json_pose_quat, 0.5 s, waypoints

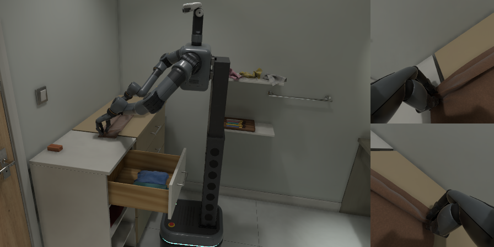R 581 -158 978, 0 0 -100, 100 -9 0, 2, tips 16 33 124, 24 50 125, 6 51 125, -13 48 121. L 582 178 978, 1 0 -100, -100 -9 -1, 1, tips 16 -34 124, 24 -52 125, 6 -51 124, -13 -48 121. Base. Camera -30 1776 1735, 6 -92 -38, -99 -9 5
{"right": {"position": [0.581, -0.158, 0.978], "rotation": [0.001, -0.738, -0.675, -0.002], "gripper": 0.002, "thumb": [0.016, 0.033, 0.124], "index": [0.024, 0.050, 0.125], "middle": [0.006, 0.051, 0.125], "ring": [-0.013, 0.048, 0.121]}, "left": {"position": [0.582, 0.178, 0.978], "rotation": [0.004, -0.739, 0.674, -0.005], "gripper": 0.001, "thumb": [0.016, -0.034, 0.124], "index": [0.024, -0.052, 0.125], "middle": [0.006, -0.051, 0.124], "ring": [-0.013, -0.048, 0.121]}, "base": [0.000, 0.000, 0.000]}

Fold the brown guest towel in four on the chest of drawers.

{"right": {"position": [0.581, -0.158, 0.976], "rotation": [0.003, -0.737, -0.676, 0.000], "gripper": 0.000, "thumb": [0.019, 0.054, 0.117], "index": [0.023, 0.040, 0.121], "middle": [0.006, 0.045, 0.122], "ring": [-0.012, 0.049, 0.121]}, "left": {"position": [0.582, 0.178, 0.976], "rotation": [0.002, -0.738, 0.675, -0.003], "gripper": 0.000, "thumb": [0.019, -0.056, 0.116], "index": [0.023, -0.039, 0.120], "middle": [0.006, -0.046, 0.122], "ring": [-0.013, -0.049, 0.121]}}
